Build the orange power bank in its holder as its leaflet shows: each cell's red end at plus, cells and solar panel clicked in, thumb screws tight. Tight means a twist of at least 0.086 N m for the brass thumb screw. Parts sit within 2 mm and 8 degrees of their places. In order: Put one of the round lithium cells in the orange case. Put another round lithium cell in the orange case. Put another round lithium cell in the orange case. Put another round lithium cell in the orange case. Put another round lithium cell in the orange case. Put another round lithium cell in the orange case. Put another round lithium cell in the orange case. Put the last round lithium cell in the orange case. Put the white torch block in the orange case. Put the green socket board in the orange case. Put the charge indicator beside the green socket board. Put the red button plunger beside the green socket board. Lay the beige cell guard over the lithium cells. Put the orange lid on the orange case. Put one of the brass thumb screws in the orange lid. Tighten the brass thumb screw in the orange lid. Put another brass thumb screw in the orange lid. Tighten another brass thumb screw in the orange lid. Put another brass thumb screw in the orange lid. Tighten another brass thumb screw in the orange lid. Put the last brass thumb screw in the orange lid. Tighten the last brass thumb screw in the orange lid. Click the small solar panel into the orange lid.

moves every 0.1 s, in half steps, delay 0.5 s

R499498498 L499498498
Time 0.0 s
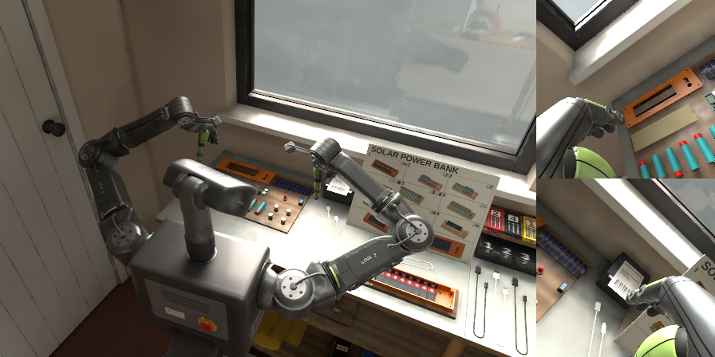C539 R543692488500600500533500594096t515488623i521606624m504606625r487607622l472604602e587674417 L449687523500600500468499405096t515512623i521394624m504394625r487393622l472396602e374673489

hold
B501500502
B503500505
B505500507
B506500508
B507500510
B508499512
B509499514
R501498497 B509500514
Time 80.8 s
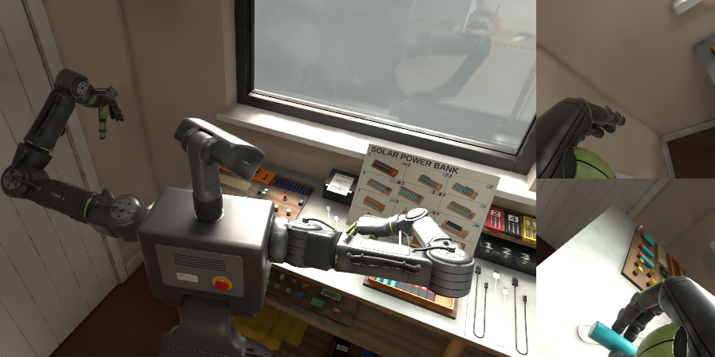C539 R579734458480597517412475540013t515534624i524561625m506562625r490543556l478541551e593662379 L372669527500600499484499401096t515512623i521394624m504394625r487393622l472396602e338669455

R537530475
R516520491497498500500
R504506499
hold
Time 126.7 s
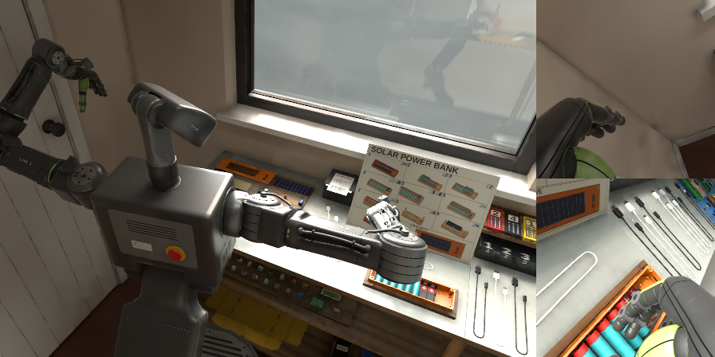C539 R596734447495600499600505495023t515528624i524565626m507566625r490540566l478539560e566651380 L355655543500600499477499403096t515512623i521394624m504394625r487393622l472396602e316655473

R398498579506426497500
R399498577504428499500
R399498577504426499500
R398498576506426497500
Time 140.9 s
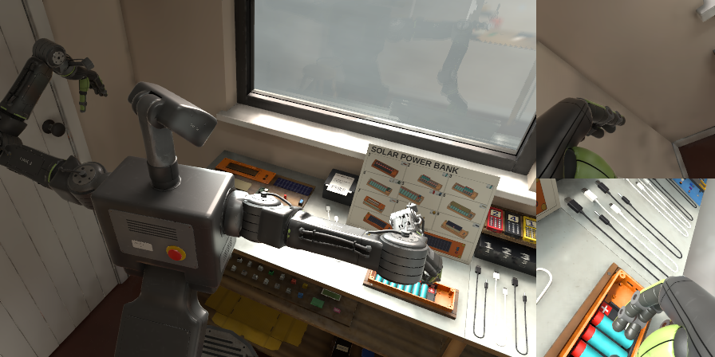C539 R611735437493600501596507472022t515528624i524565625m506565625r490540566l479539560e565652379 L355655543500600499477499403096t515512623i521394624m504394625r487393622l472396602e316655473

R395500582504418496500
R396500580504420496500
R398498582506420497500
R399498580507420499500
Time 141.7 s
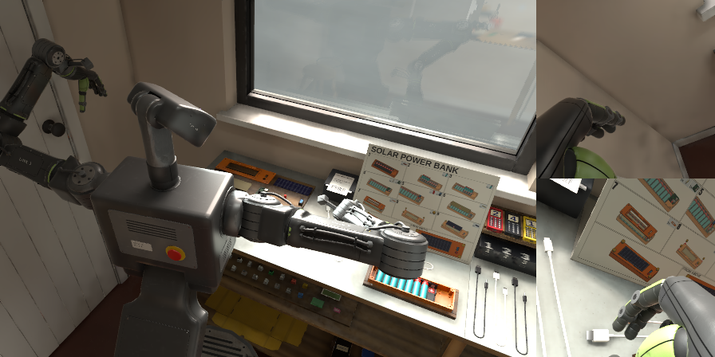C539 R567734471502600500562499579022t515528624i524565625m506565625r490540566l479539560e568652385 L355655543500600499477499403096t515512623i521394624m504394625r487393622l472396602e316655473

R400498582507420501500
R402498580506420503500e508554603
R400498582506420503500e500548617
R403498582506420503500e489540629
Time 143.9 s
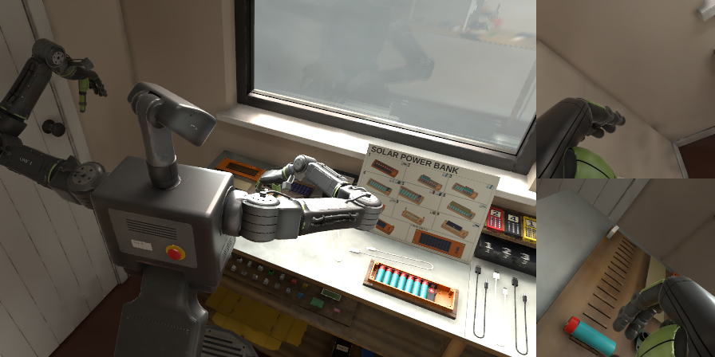C539 R502738522489599505411488543022t515528624i524565625m506565625r490540566l479539560e565683447 L355655544500600499477499403096t515512623i521394624m504394625r487393622l472396602e316655473

R483528486
R490528490
R497524494
R501514499
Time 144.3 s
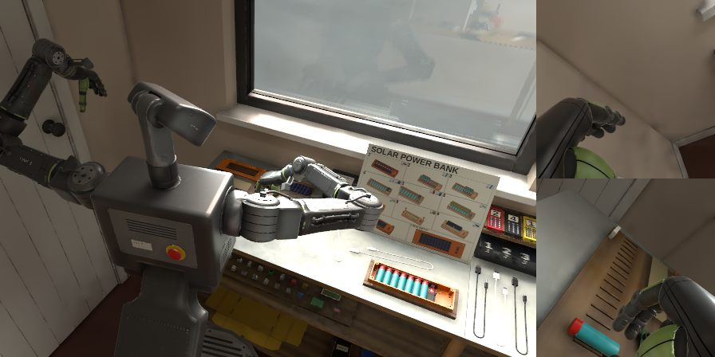C539 R500740521489599505411488543022t515528624i524565625m506565625r490540566l479539560e565684447 L355655544500600499477499403096t515512623i521394624m504394625r487393622l472396602e316655473

hold
hold
Rt500505500i500496500m500495500
hold
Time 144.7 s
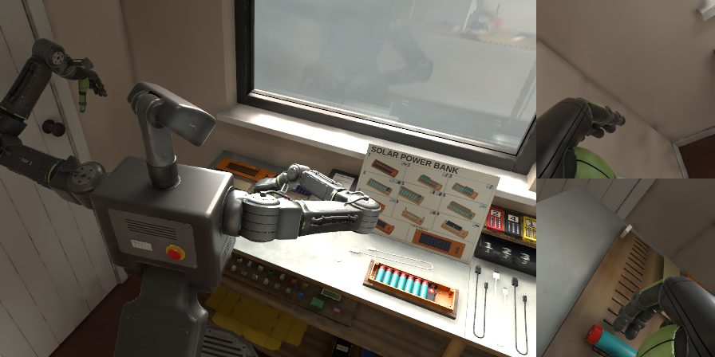C539 R497747519489599505411488543022t515528624i524565625m506565625r490540566l479539560e564687447 L355655544500600499477499403096t515512623i521394624m504394625r487393622l472396602e316655473

R500498497t500505500i500496500m500495500
Rt500499500i500495500m500499500
Rt501504499i499499500m500498499
Rt501510497i499497499m500496498r500501498l500500498
Rt502515496i499496498m500494497r500500497
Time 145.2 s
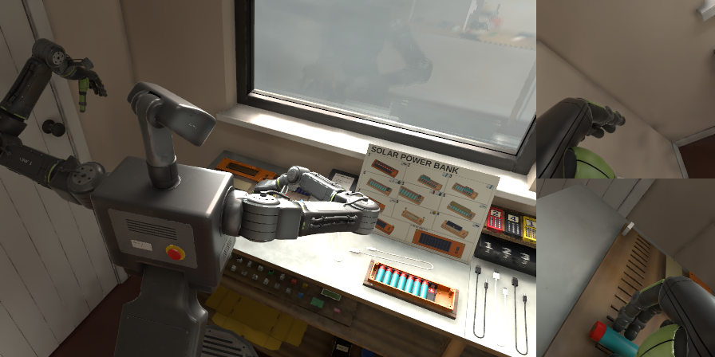C539 R497747519489599505411488543016t515531624i524562625m506562626r490540566l479539560e564687447 L355655544500600499477499403096t515512623i521394624m504394625r487393622l472396602e316655473

Ri499495498l501500497
Rt501513496i499494498m499493497r500500497
Rr500500497l501501497
hold
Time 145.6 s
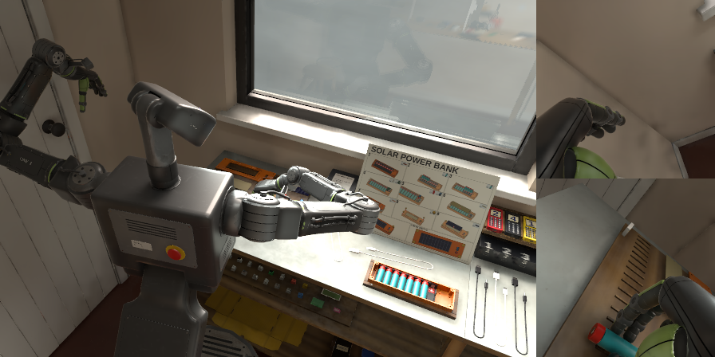C539 R497747519489599505411488543015t515531624i524561626m506561626r490540565l479539559e564687447 L355655544500600499477499403096t515512623i521394624m504394625r487393622l472396602e316655473

Rr500500497l500500498
Rl500500498
R501494499
R503478497r500501498l500501498
R506458494500504500500
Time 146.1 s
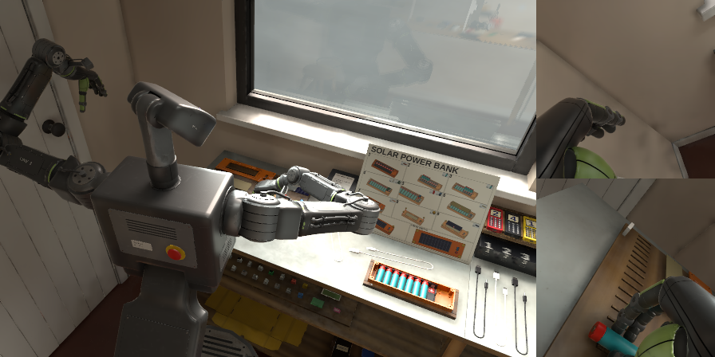C539 R497747519489599505411488543013t515533624i524561625m506561625r490540561l479540555e564687447 L355655544500600499477499403096t515512623i521394624m504394625r487393622l472396602e316655473

R521442484499514499500e522460474
R542438468497528497500r499501499l500501499
R567458448497546497500
R590484431494562497500
R600498424491570497500t500512496r500501499
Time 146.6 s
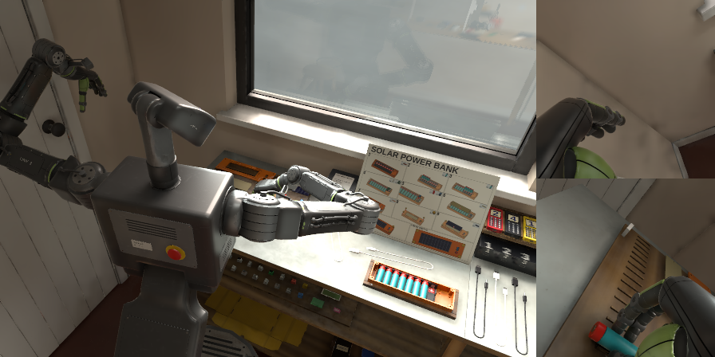C539 R497744519489599505411488543013t515533624i524561625m506561625r490540558l479540553e565685446 L355655544500600499477499403096t515512623i521394624m504394625r487393622l472396602e316655473

R600500424490572499500
R600500427492570500500
R600500427492572500500
R600500427490572502500
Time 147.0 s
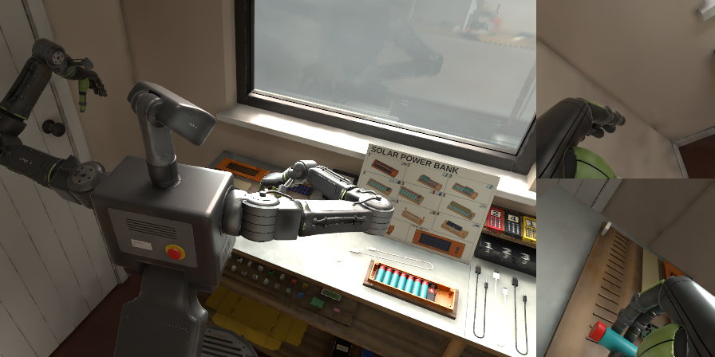C539 R509734511493600506426491566013t515533624i524561625m506561625r490541557l478541552e573675428 L354655544500600499477499403096t515512623i521394624m504394625r487393622l472396602e316655473

R601500428490572502500
R602500427490570502500e475460428
R602500427492572503500e472468434
R604498428492572506500
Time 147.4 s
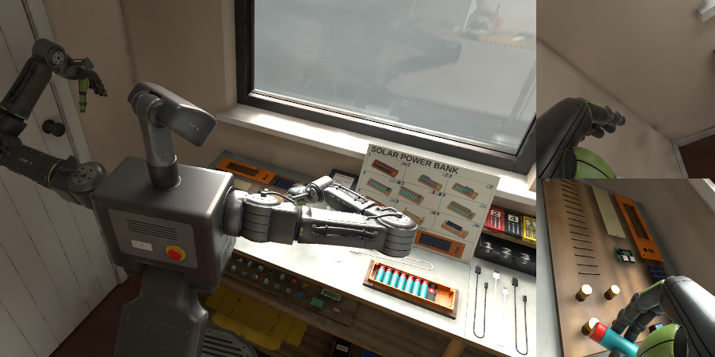C539 R531734494497600503470496595013t515533624i524561625m506561625r490542556l478541551e574664404 L355655543500600499477499403096t515512623i521394624m504394625r487393622l472396602e316655473

R604500428492572506500
R605500427492572506500
R602500427494572506500
R602500427496572507500e483492475
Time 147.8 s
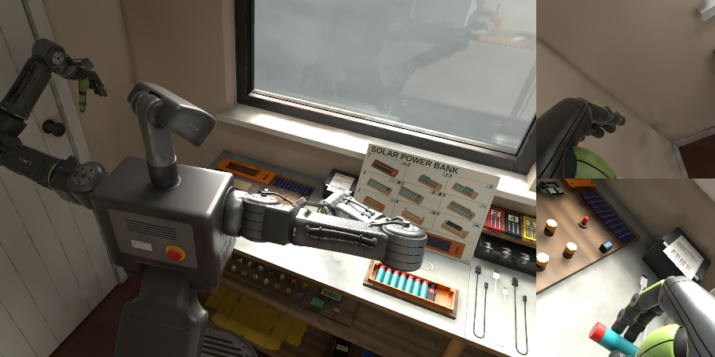C539 R554734479496600499524502597013t515533624i524561625m506561625r490542556l478541551e569655387 L355655543500600499477499403096t515512623i521394624m504394625r487393622l472396602e316655473

R605498427496570507500e486498475
R605498427497572509500
R604500425499572507500
R604500425499570507500
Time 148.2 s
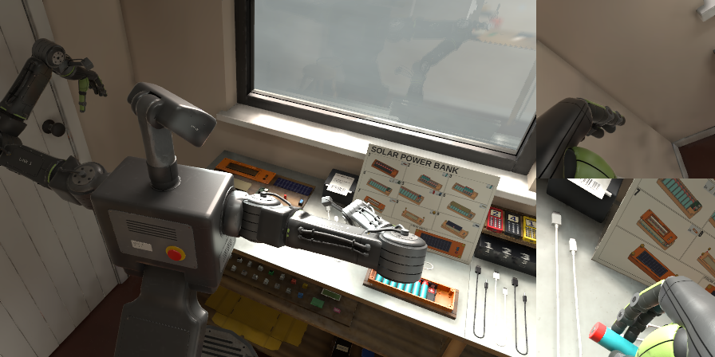C539 R576734463491600498571508570013t514533624i524561625m506561625r490542556l478541551e564649378 L355655543500600499477499403096t515512623i521394624m504394625r487393622l472396602e316655473

R601500425501570507500
R591506433501566507500
R580512441501558504500
R559520457500542503500
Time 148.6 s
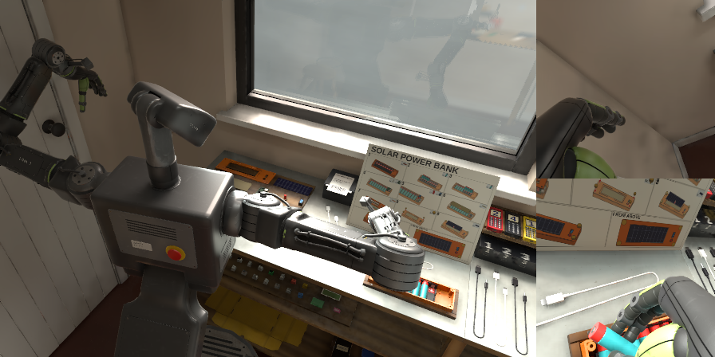C539 R599734447484599503596515523013t514533624i524561625m506561625r490542556l478541551e562649374 L355655543500600499477499403096t515512623i521394624m504394625r487393622l472396602e316654473

R536524474500526503500
R517516488500512500500
hold
hold
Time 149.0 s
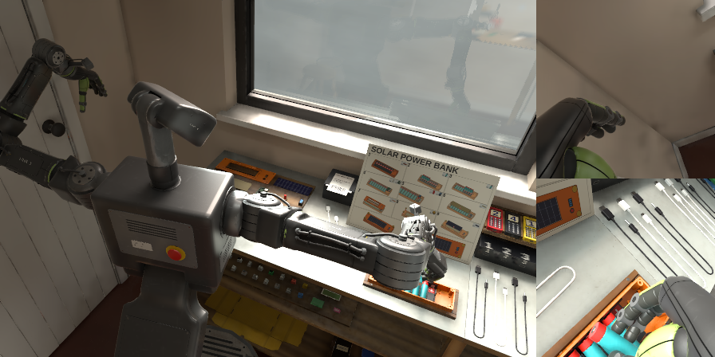C539 R619735431483598513594520474013t514533624i524561625m506561625r490542556l478541551e564650377 L355655543500600499477499403096t515512623i521394624m504394625r487393622l472396602e316654473

hold
hold
hold
R499498501
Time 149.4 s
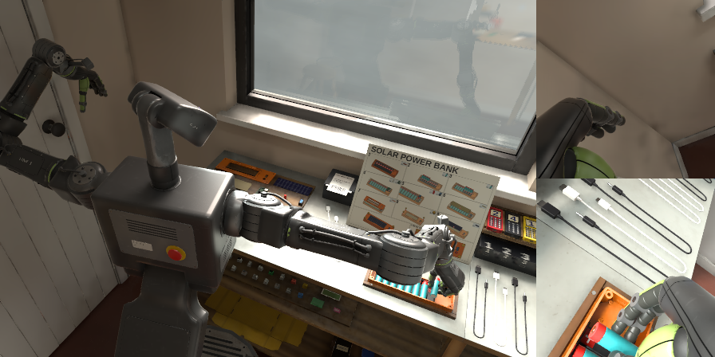C539 R627739427484597516588522458013t514533624i524561625m506561625r490542556l478541551e566652380 L355655543500600499477499403096t515512623i521394624m504394625r487393622l472396602e316654473

R497498503
hold
hold
hold
R497508500
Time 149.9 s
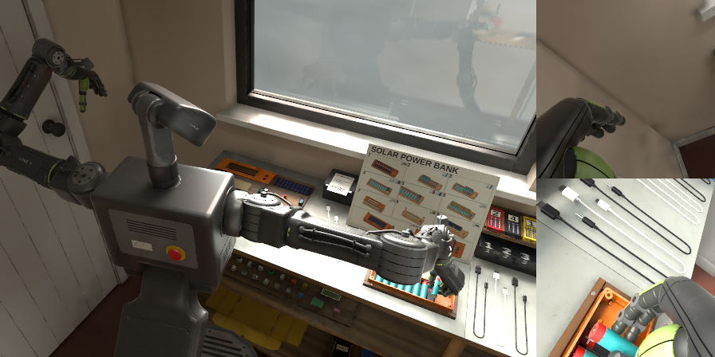C539 R627739427484597516588521458013t514533624i524561625m506561625r490542556l478541551e566652380 L355655543500600499477499403096t515512623i521394624m504394625r487393622l472396602e316654473

R497516500e503510503
R500518500
R499514501
R497510500
R499506499
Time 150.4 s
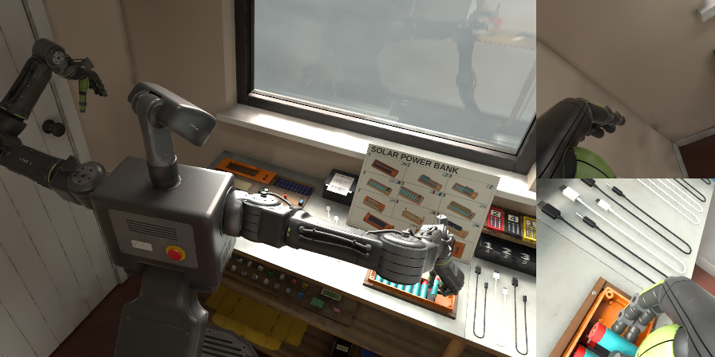C539 R626739427484597516588521458013t514533624i524561625m506561625r490542556l478541551e566652380 L355655543500600499477499403096t515512623i521394624m504394625r487393622l472396602e316654473

R499504499
R499504499499500501500
R499504501492500506500
R501504504485500507500
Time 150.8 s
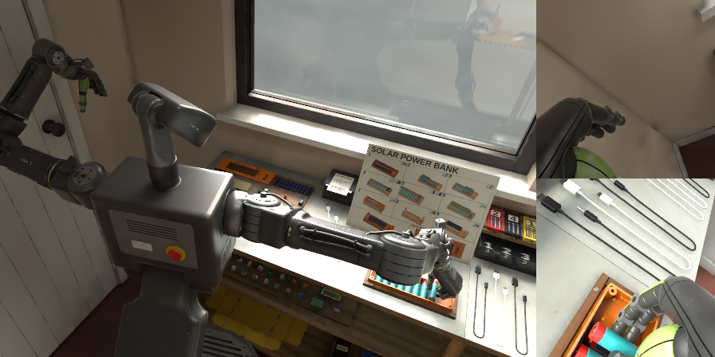C539 R626744427484597516588521458013t514533624i524561625m506561625r490542556l478541551e566653381 L355655543500600499477499403096t515512623i521394624m504394625r487393622l472396602e316655473

R500502503489500506500
hold
hold
hold
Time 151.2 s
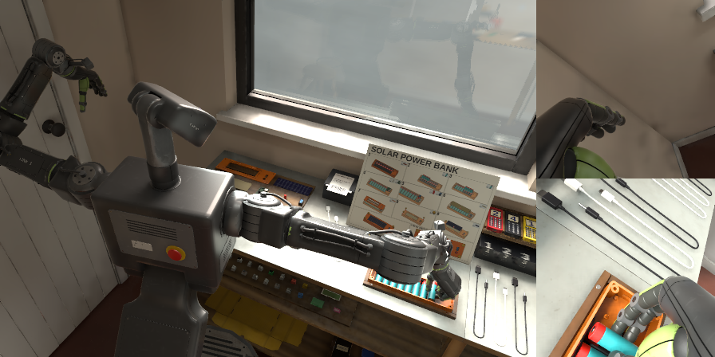C539 R626745427483597515588522458013t515533624i524561625m506561625r490542556l478541551e567654383 L355655543500600499477499403096t515512623i521394624m504394625r487393622l472396602e316655473

Rt500506499i499497499m500497499
Rt499500500i500499500m500499500
Rt500498500i500502500m500502500
Rt500497500i500503500m500503500
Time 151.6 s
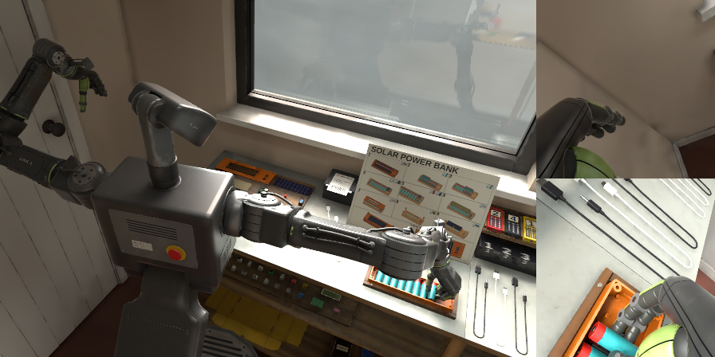C539 R626745427480598509587522457013t515533624i524561625m506561625r490542556l478541551e568655385 L355655543500600499477499403096t515512623i521394624m504394625r487393622l472396602e316655473

Rt500497500
hold
Rt499497500
Rt499497500
hold
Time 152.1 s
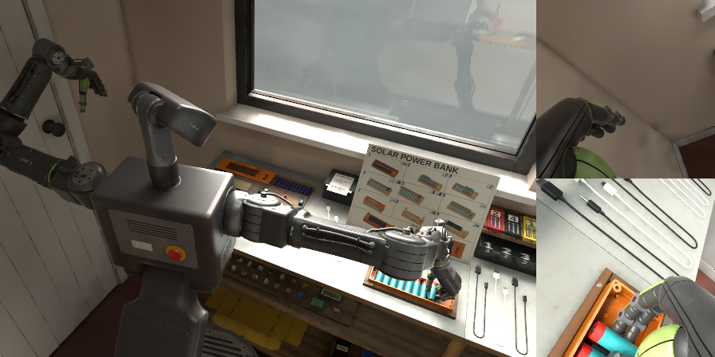C539 R626745427480598509587522457016t515532624i524563625m506563626r490542556l478541551e568655385 L355655543500600499477499403096t515512623i521394624m504394625r487393622l472396602e316655473

Rt499497501
R500490503497500497500
R500472503496500493500
R493468504494500489500t501500500m500501500r500500503l500499502
R479476510494500489500t501501500r500499504l500498505
R476490513494500489500r500497505
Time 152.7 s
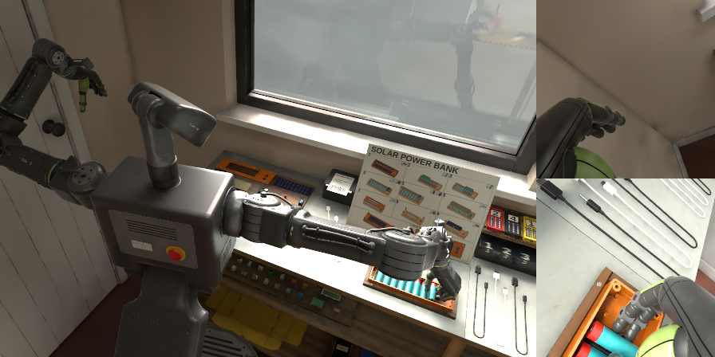C539 R626745427480598509587522457020t515530624i524565625m506565626r490542556l478541551e568655385 L355655543500600499477499403096t515512623i521394624m504394625r487393622l472396602e316655473

R482500510496500490500i500501500r500499505
R489510506497500494500r500500504l501500502
R494518503r500501503
R499522501r500500502l501500502
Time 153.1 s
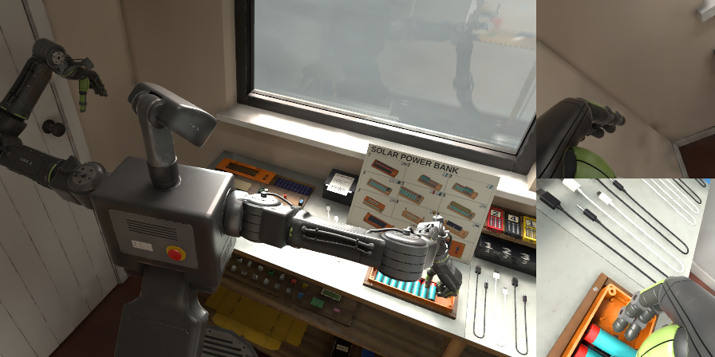C539 R625741427486599506589515456022t514528624i524565625m506565626r490542558l478541552e567653383 L355655543500600499477499403096t515512623i521394624m504394625r487393622l472396602e316655473

R500524500r500500502l500500502
R499524501499500501500
Rm501502500
R497504500
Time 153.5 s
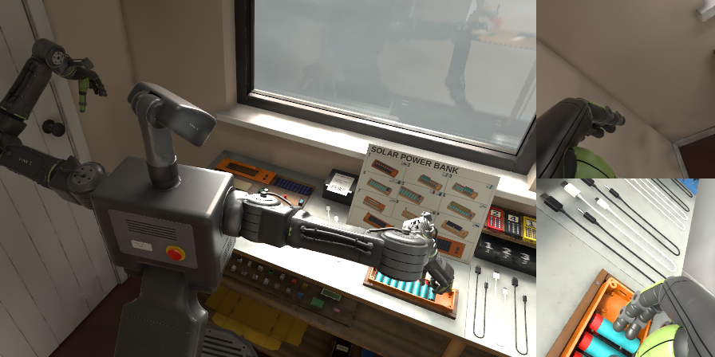C539 R622742429492600503589509456022t515528624i524565625m506565626r490540563l478539557e567653384 L355655543500600499477499403096t515512623i521394624m504394625r487393622l472396602e316655473

R497480500i501503502m501503501
R500470500m500501501
R500478500
Ri500499499
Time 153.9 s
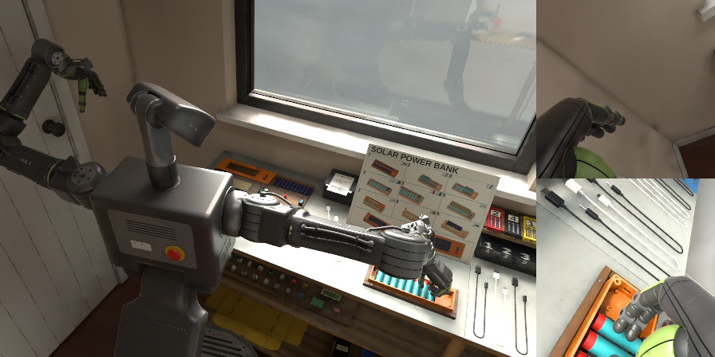C539 R623744429493600503589507455020t515528624i523563624m506564625r490541566l478539559e568654385 L354655543500600499477499403096t515512623i521394624m504394625r487393622l472396602e316655473

hold
Rm500499499
R494488506500498500500t500505499i499497500m500497499
R482468513499496499500t502518495i498490498m499491497r500500498l501500499
